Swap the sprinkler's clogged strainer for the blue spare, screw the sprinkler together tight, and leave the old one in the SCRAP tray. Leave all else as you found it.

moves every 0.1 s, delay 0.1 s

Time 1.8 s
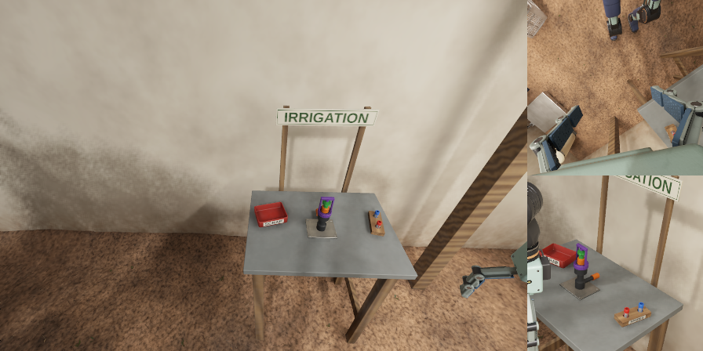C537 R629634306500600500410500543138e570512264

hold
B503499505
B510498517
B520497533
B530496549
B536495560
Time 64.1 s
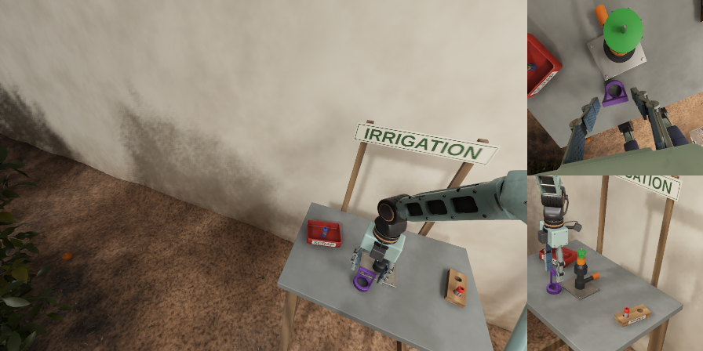C537 R580675350500600500582500443070e594541290

hold
hold
R500500500500500500468
hold
hold
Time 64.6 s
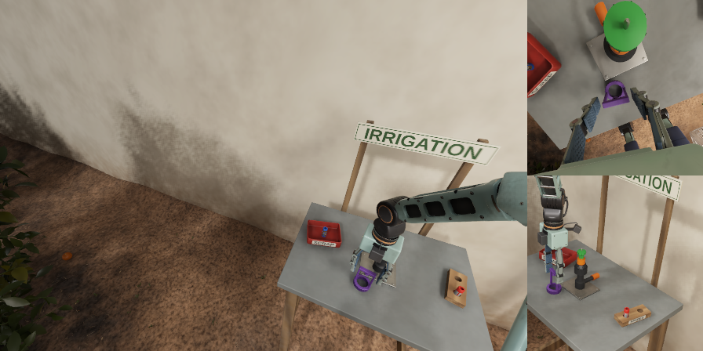C537 R580675350500600500582500443061e594542290

hold
hold
hold
hold
hold
R500488500
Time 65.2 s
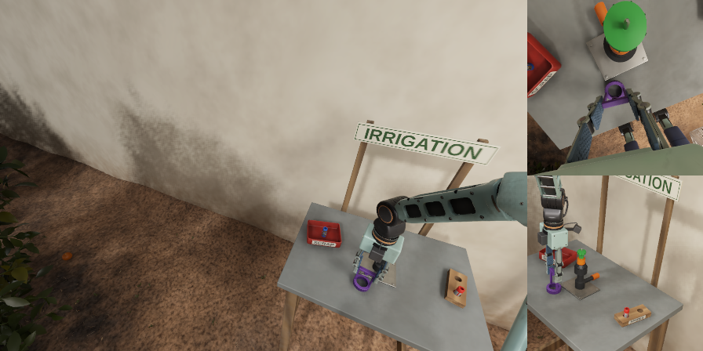C537 R580675350500600500582500443050e594542290

R500475500
R501462500
R501454501
R503450502500499500500
R504450503499498500500
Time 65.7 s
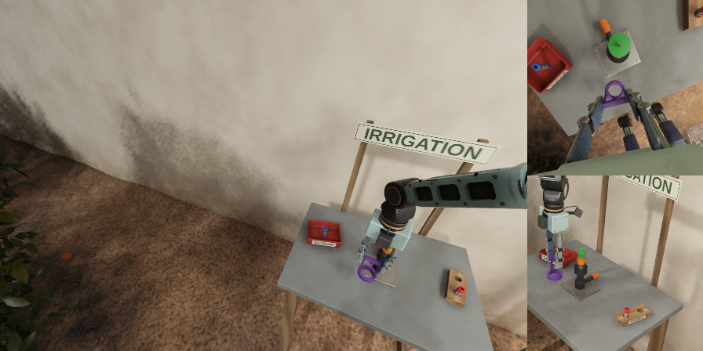C537 R581655351500600501583500444050e591531281

R508451506499497500500
R511453509499496501500
R517456512500495501500
R522461516500493500500
R528472520500491500500
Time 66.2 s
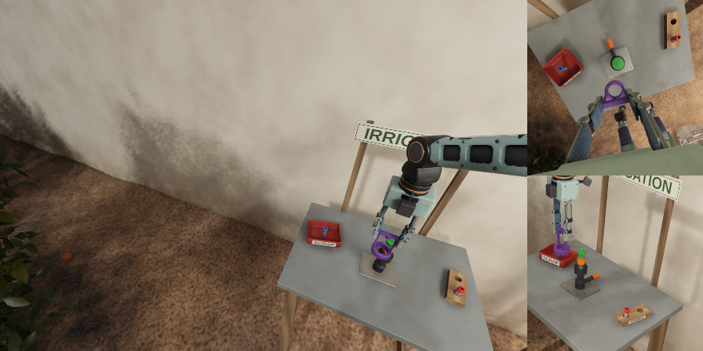C537 R589630357500600500587500451050e589526275

R529483522499490500500
R524497519499492500500
R517506513500495499500
R509513507501497499500e509511505
R504515503
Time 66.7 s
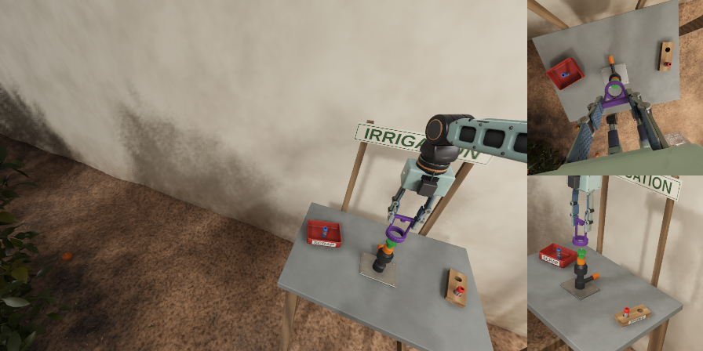C537 R600628365500600500593500463050e595534280

R501511501
R500504500
hold
hold
hold
R500509500
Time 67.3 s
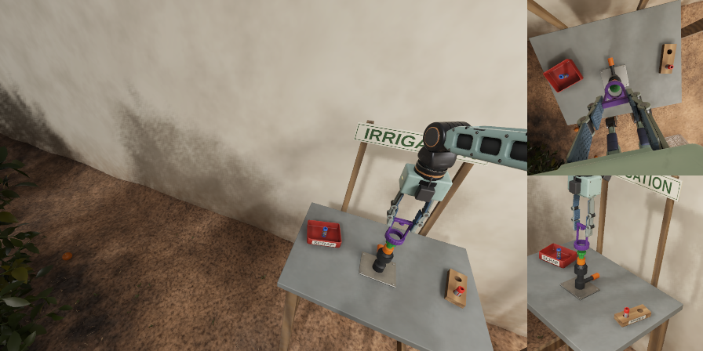C537 R600631365500600500593500463050e596535281

R501518500
R501525500
R500528500
R500528500
R500525501
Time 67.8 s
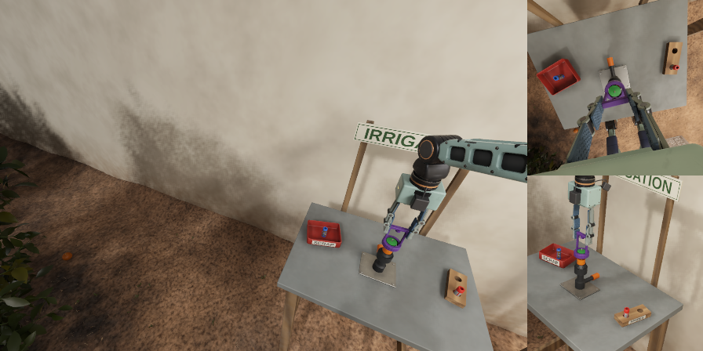C537 R600643365500600500593500463050e598540284

R500519500
R500513500
R500506500
hold
hold
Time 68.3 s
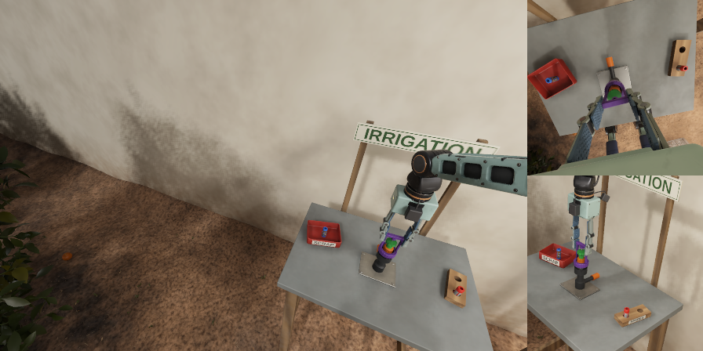C537 R600649365500600500593500463050e599542285

hold
hold
R500504500500520500500
R500504500501541500500
R500504500501552500500
R500504500501556500500
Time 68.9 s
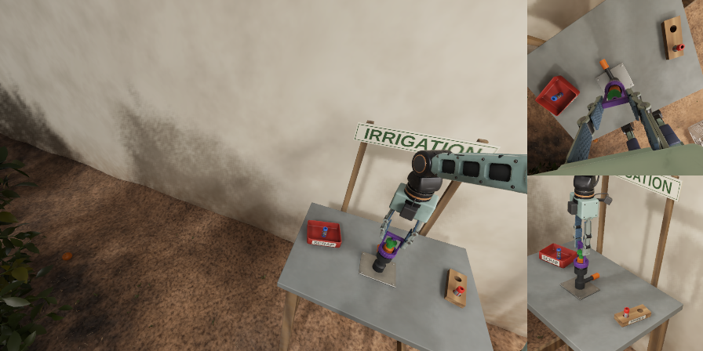C537 R600649365500600500564500423050e595539287

R500504500501558500500
R500503500501559500500
R500503500501560500500
R500503500501559500500
R500503500501559500500
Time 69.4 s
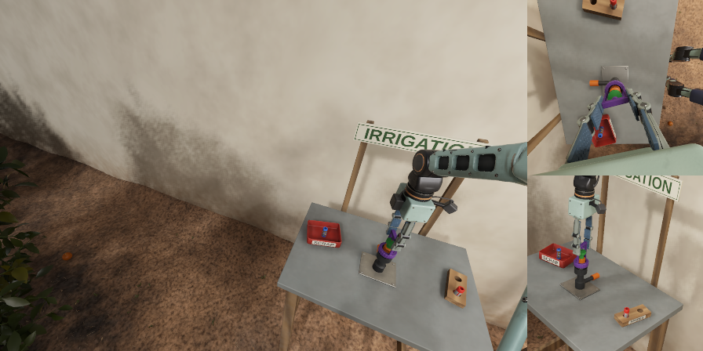C537 R601650365499600500463499407050e587535290

R500503500501560499500
R500502500501560499500
R500502500501558499500
R500502500501558499500
R499502500501560499500
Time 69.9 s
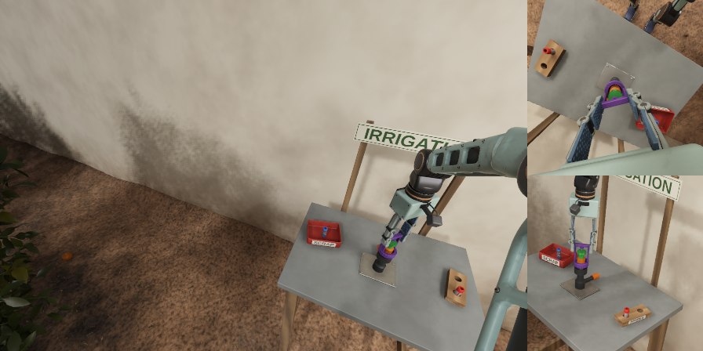C537 R601650365499600500400499491050e578533294

R499502500500559499500
R499502500500559499500
R499502500500559499500e485499507
R499501500500559499500
R499501500500559499500
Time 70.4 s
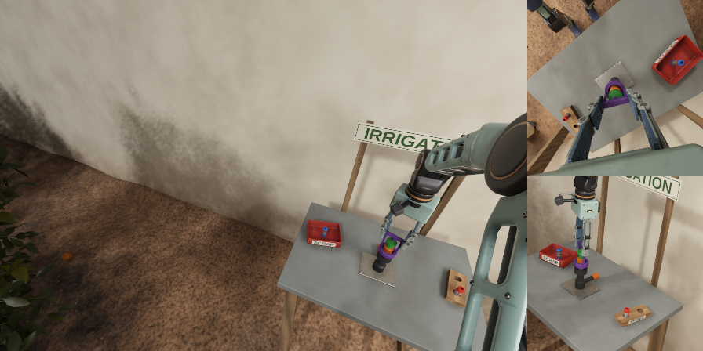C537 R601650365499600501446499584050e570531297

R499501500500559500500
R499501500500559500500
R499501500499559500500
R499501500500559500500
R499501500500559500500
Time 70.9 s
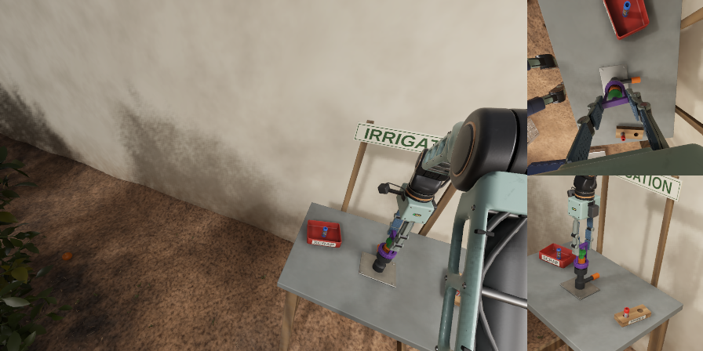C537 R601650365500600501550500587050e562532301

R499501500500559500500
R499501500500557500500
R499501500500559500500
R499501500500556500500
R499500501500548501500
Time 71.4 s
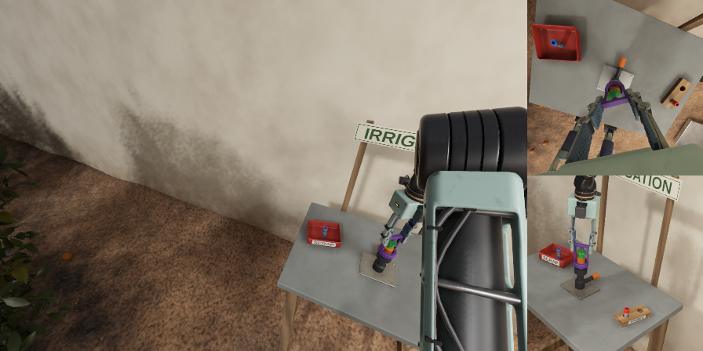C537 R601650365500600500600500497050e553535306

R499500501500538501500
R499500500500521500500
hold
R499500500500501501500
hold
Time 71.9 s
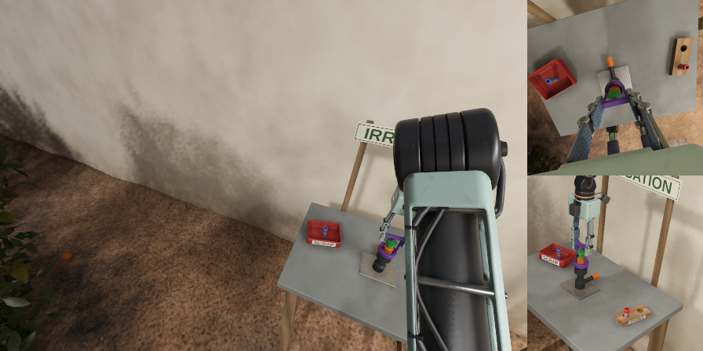C537 R601650365500600500592500461050e550536308

hold
R499500500500500501511
hold
hold
R501500500
R501500500500496500500
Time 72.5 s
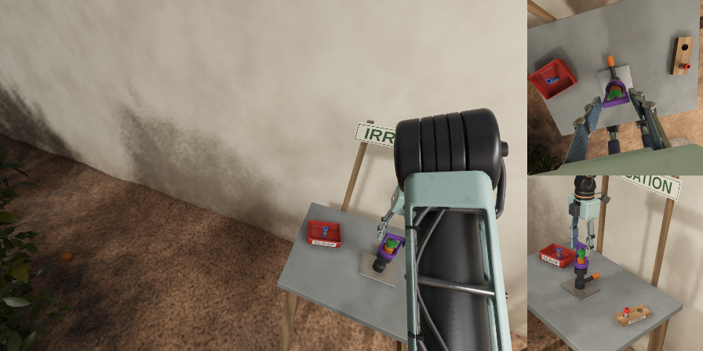C537 R601650365500600500592500461061e550536308

R500500500500479500500
R500500500500461500500
R500500500500450500500
R500500500500444500500
R500500500500442500500
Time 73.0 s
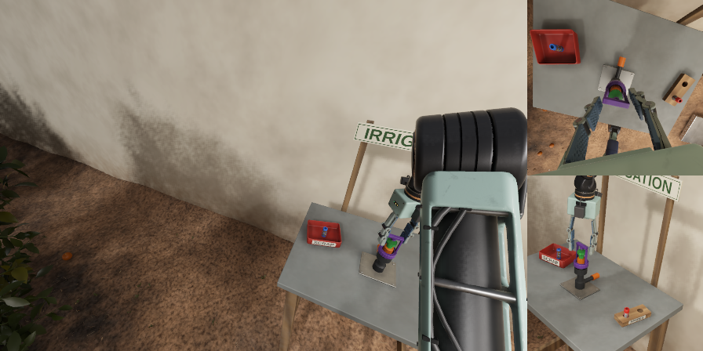C537 R601650365500600500595500531061e556534305

R500500500500442500500
R501499500500442500500
R500500500500441500500e519496490
R500500500500443501500
R500499500500442501500
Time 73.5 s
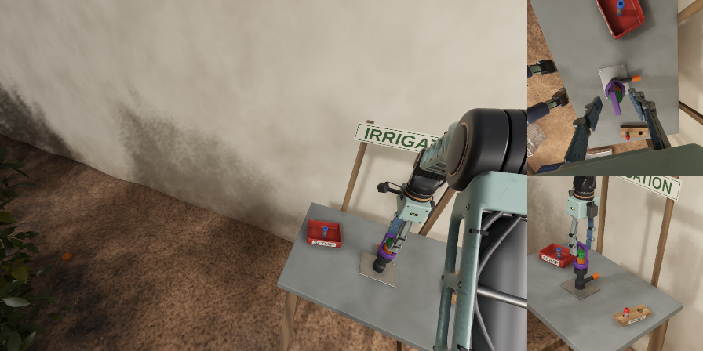C537 R601650365500600500516500599061e565532300

R500499500500443500500
R500500500500442500500
R500500500500443500500
R501500500499443500500
R500500500499443500500
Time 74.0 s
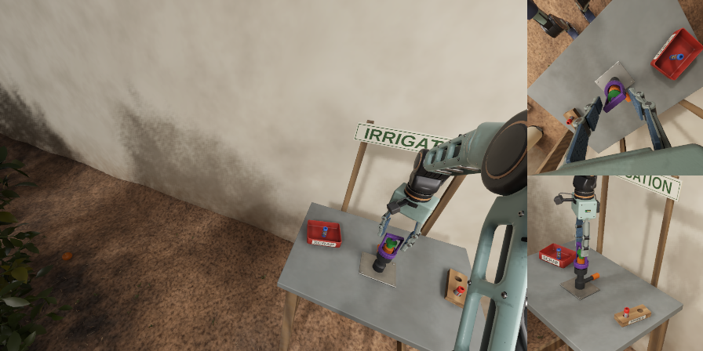C537 R600650365500600500420500561061e572532296

R500501500500442500500
R500501499500443500500
R500500499499442500500
R500500500499442500500
R500500501499442500500
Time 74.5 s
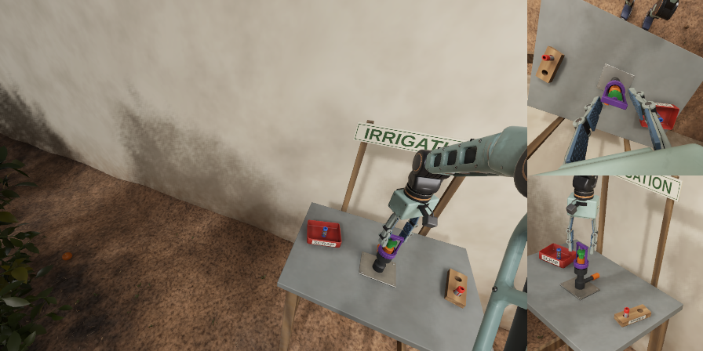C537 R600650365500600500409500458061e580533293

R500500500499441500500
R500500500499443501500e519506492
R500500500500443501500
R501501500500442500500
R500500500499442500500
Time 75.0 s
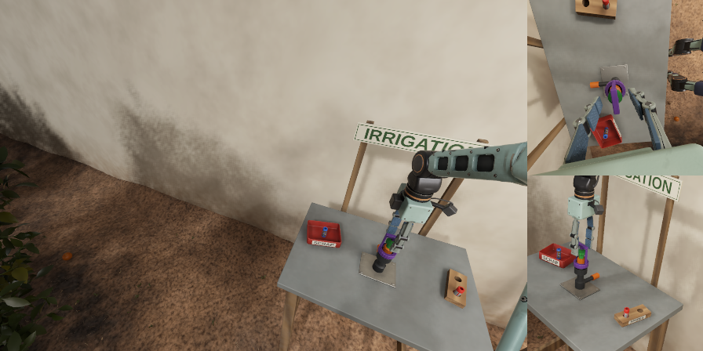C537 R600650365500600500496500400061e589536289

R499500500499443500500
R500500500499442500500
R500501499499444500500
R500500500500452501500
R500500500500463501500e513509494
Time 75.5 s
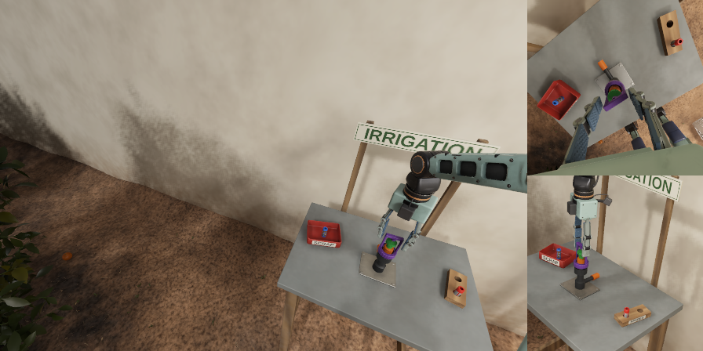C537 R600650365500600500584500445061e597541286

R500500500500480500500
R500500500500494500477
R499500500500499500500
hold
hold
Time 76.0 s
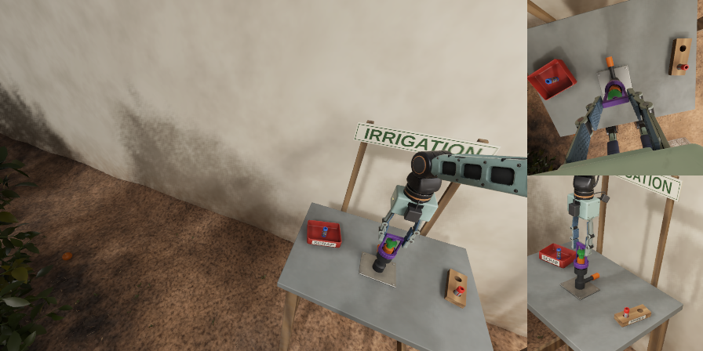C537 R600650365500600500592500462051e599542285

hold
hold
hold
hold
R499500501500520500500
R499501501501541500500
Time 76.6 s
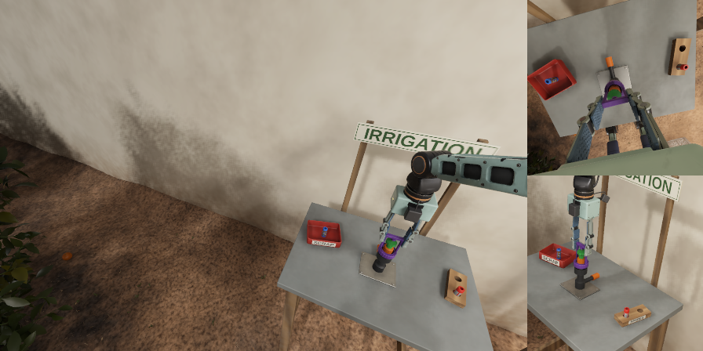C537 R600650365500600500588500452050e598542286

R500501501501553500500
R500501501501556500500
R500501500501557500500
R500501500501557500500
R500500500501558499500
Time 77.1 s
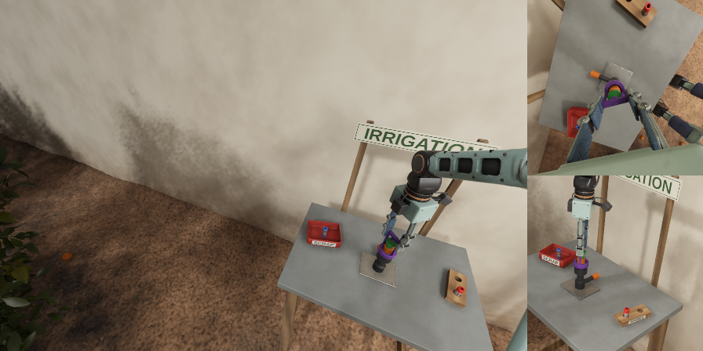C537 R600650365499600499503499400050e590537289

R500500500501559499500
R500500500501559499500
R500501500501558499500
R500501500501558499500
R500501500501558499500
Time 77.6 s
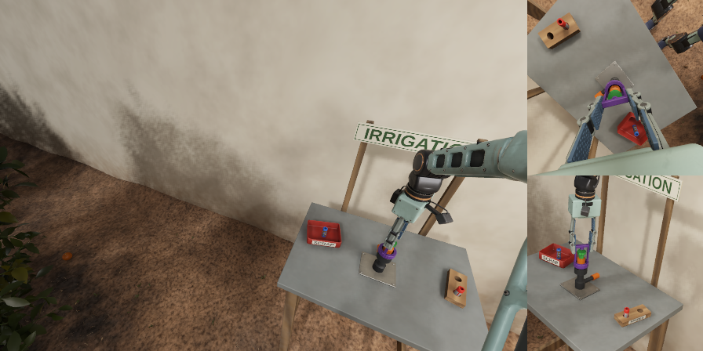C537 R600650365499600499412499452050e582534293

R499500500501557498500
R499500500501557498500
R499500499500558498500
R499500500500559499500
R499501500500557499500
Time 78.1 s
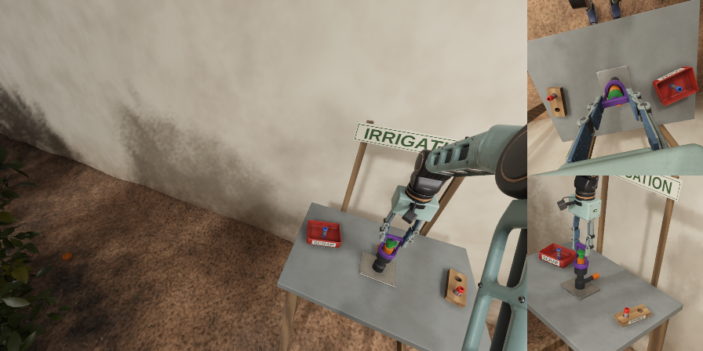C537 R601651365499600500417499555050e573532296

R499501500500558499500
R499501500499558499500
R498501500499558499500e486501507
R498501500499559500500
R498501500500559500500
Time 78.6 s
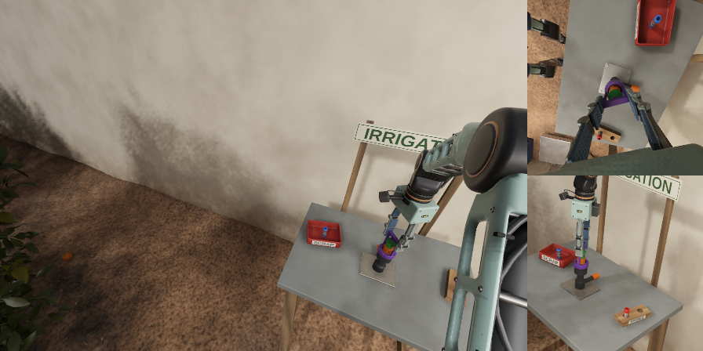C537 R601651365500600500510500599050e565532300

R498501500500558500500
R498501501500558500500
R498501501500558500500
R499501501500558501500
R499501501500558501500
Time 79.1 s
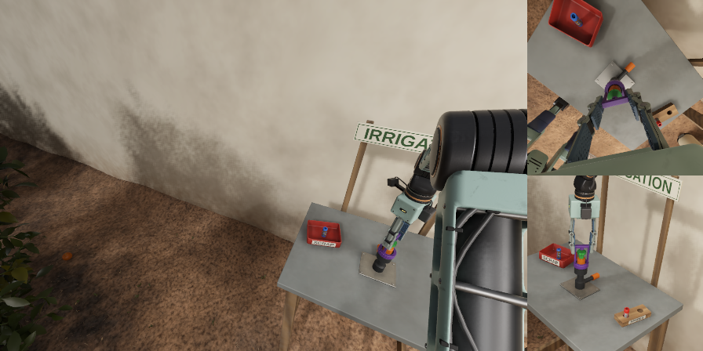C537 R601651365500600500593500537050e557534304

R499501501500557500500
R499501501500548500500
R499501501500537501500
R499501501500521501500
hold
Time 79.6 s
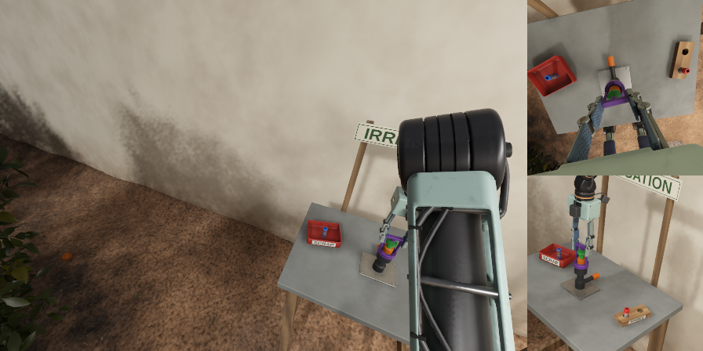C537 R601651365500600500592500460050e551536308

hold
R499501501500500500511
hold
R499501500500499501500
hold
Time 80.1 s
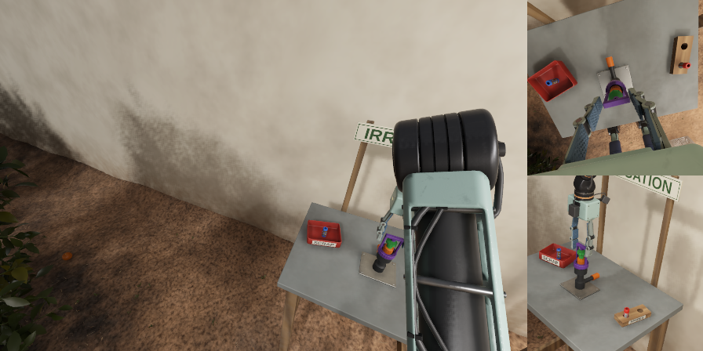C537 R601651365500600500591500460061e550536308

R501500500500496500500
R500500500500480500500
R500500500500461500500
R501500500500450500500
R500499500500444500500
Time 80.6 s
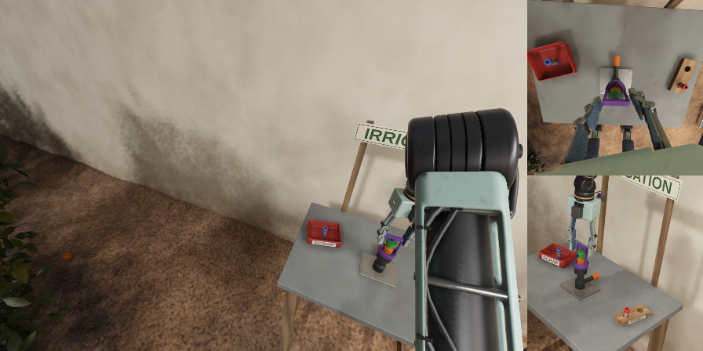C537 R601651365500600500600500508061e554535306

R500500500500441500500
R500500499500442500500
R501500500500442500500
R500499500500442500500
R500500500500442500500
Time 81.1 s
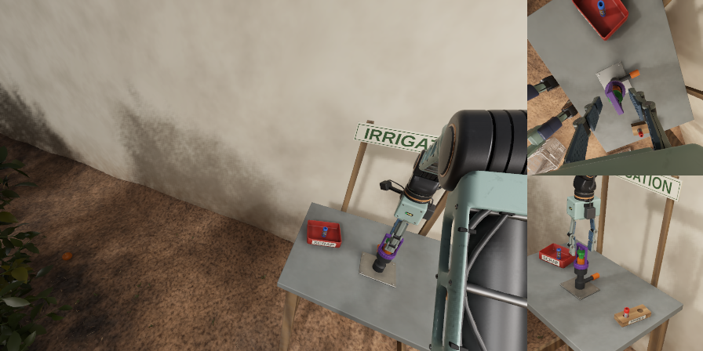C537 R601651365500600500539500592061e562532301

R500500500499442500500
R500500500499442500500
R500500500500442500500
R500500500500442501500
R500499500499443500500
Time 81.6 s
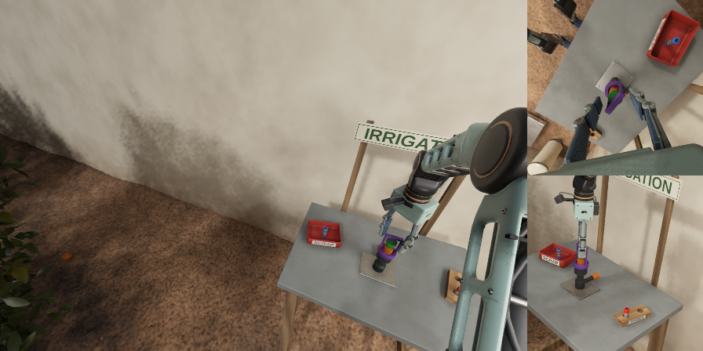C537 R601651365500600500436500577061e570532298

R501500500499442500500e519502492
R500500500500442500500
R501500500500442501500
R499500500499443500500
R499501500499443500500
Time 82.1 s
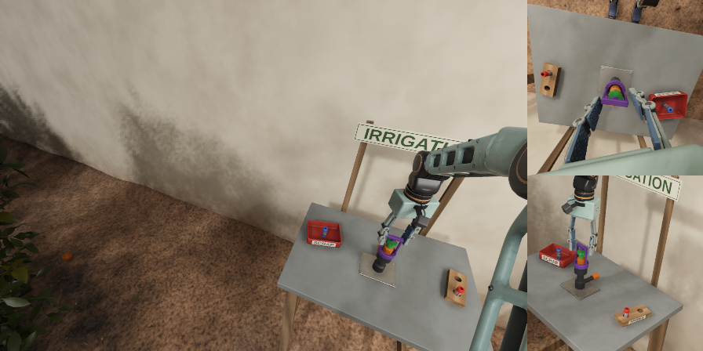C537 R600651365500600500402500480061e579533293

R500501500499442500500
R501500500500443500500
R500500500500443500500
R499500499499442500500
R500500500499443500500
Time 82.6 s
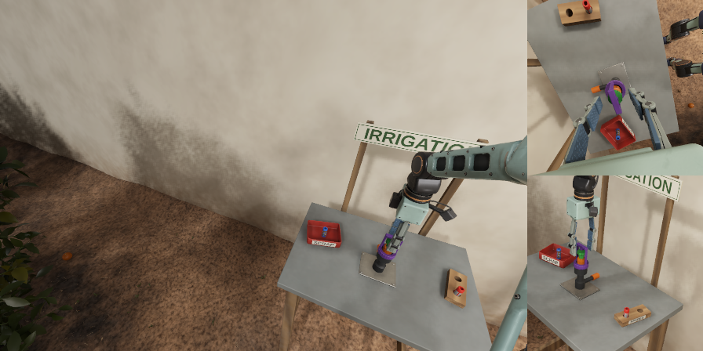C537 R600651365500600500473500404061e588536290

R500500500499443500500
R500500500499442500500e519511493
R500500500499443501500
R501500500499444501500
R500501500500452500500
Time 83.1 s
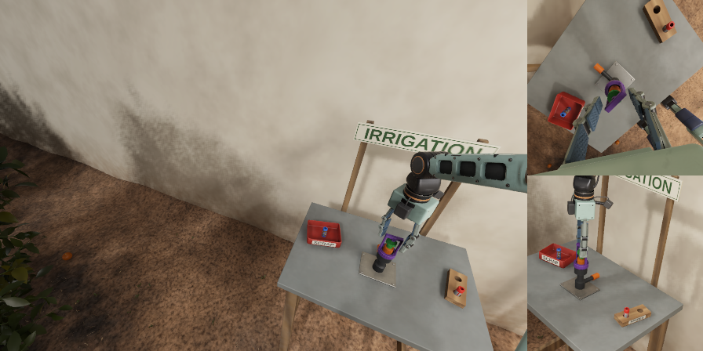C537 R600651365500600500572500431061e597541286

R499501500500463500500
R499500500500478500500
R500500500500493500477
R500500500
hold
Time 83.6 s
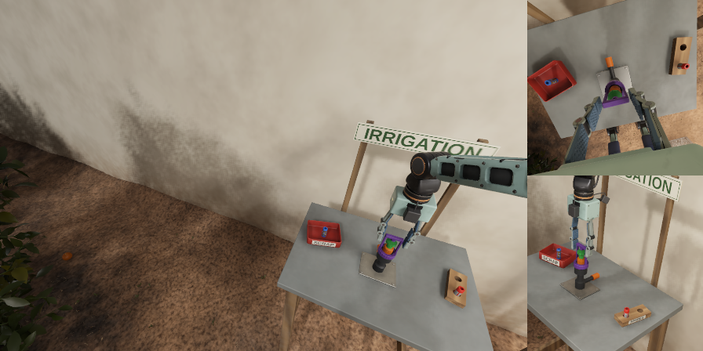C537 R600651365500600500592500460054e599542285

hold
hold
hold
hold
hold
R499500500500519500500
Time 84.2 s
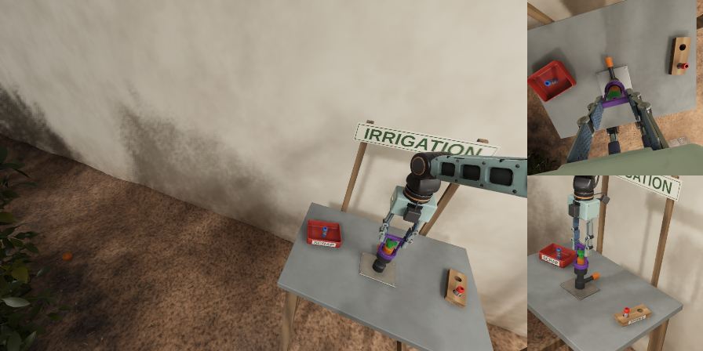C537 R600651365500600500592500460050e599542285

R499501500500540500500
R499501500501551500500
R499501500501554500500
R499501500501555500500
R499501500501557500500
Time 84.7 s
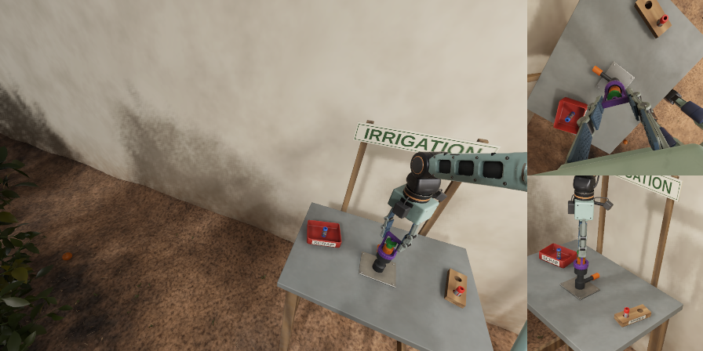C537 R600651365500600499526499403050e592538288

R499500500501556500500
R499500500501556500500
R499501500502557499500
R499501500501557499500
R499500500501557499500
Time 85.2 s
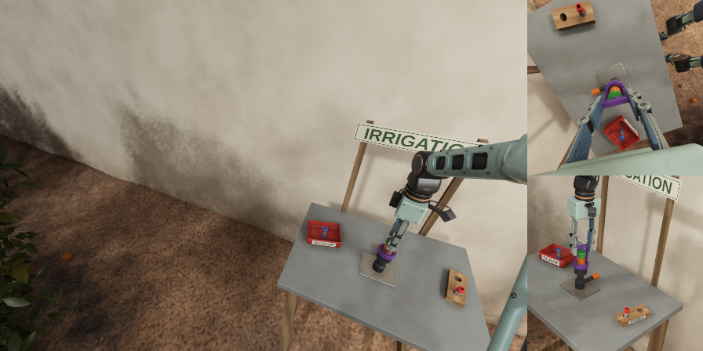C537 R600651365499600499429499429050e584535292

R499500500501556499500
R499500500501556499500
R499500500501557499500
R499500500501556499500
R499500500501556498500
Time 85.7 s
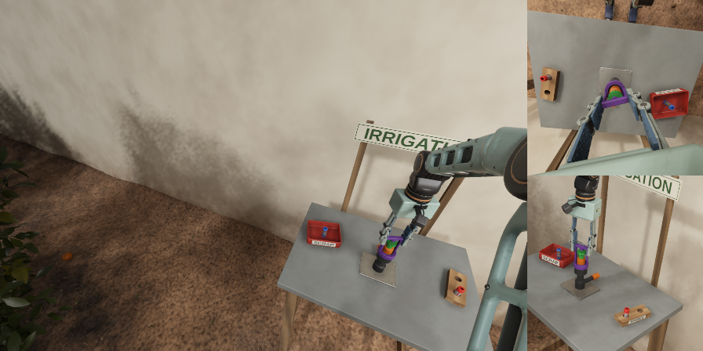C537 R601651365499600500403499526050e576533295

R499501500500556499500
R499501500500555499500
R499501500500556499500e486499507
R499501500500556499500
R499501500500556500500
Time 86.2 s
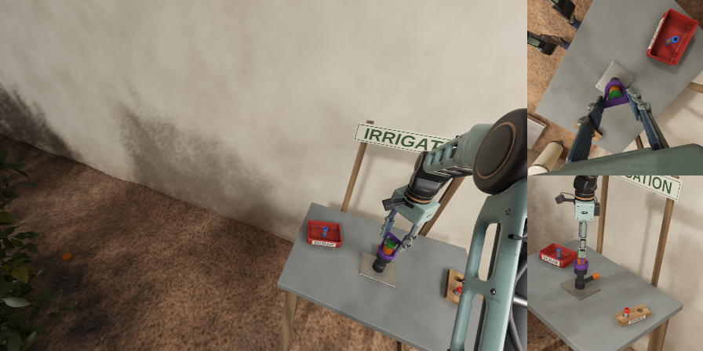C537 R601652365500600501475499597050e568532299

R499501500500556500500
R499501500500556500500
R499501500500555500500
R499501501500557500500
R499501501500557500500
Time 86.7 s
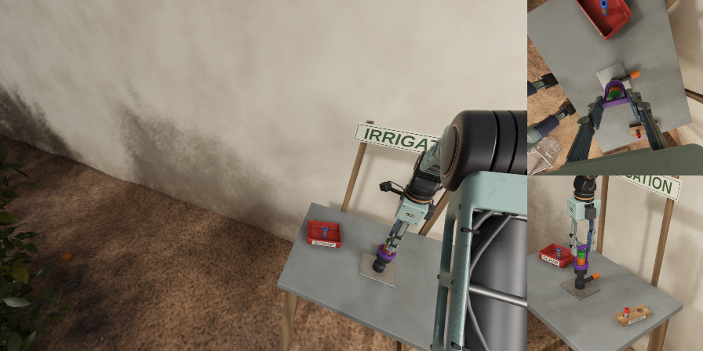C537 R601652365500600500572500570050e560533303

R499501500500555500500
R499501500500551500500
R499501501500541500500
R499501501500530500500
R499501501500525500500
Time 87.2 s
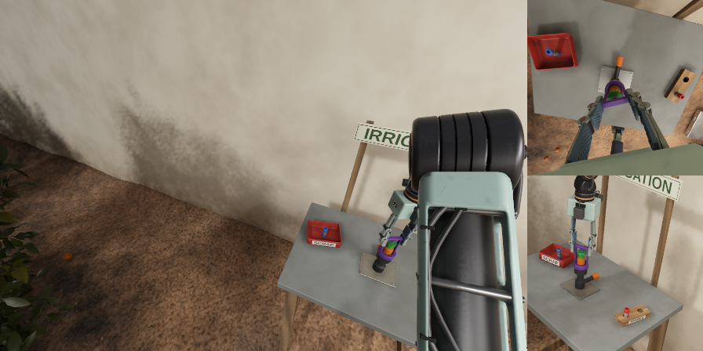C537 R601652365500600500600500493050e553536307

R499501501500524500500
R499501501500523500500
R499501501500521500500
R499501501500513500500
hold
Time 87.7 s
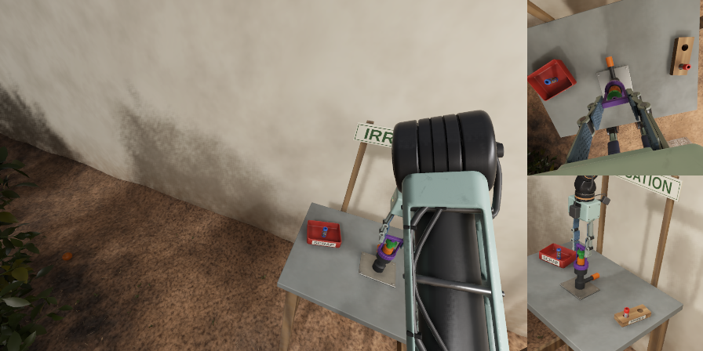C537 R601652365500600500591500458050e550537308

hold
hold
hold
R499501500500502501516
hold
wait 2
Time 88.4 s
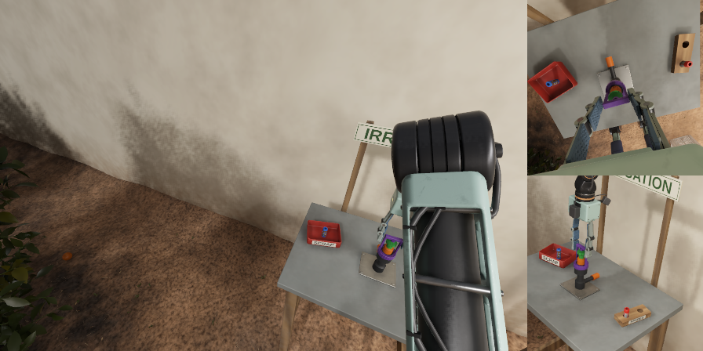C537 R601652365499600500590500457066e550537308

R500493499
R500481499
R499468498500498499505
R498458495500494499500
R493459486500484500525
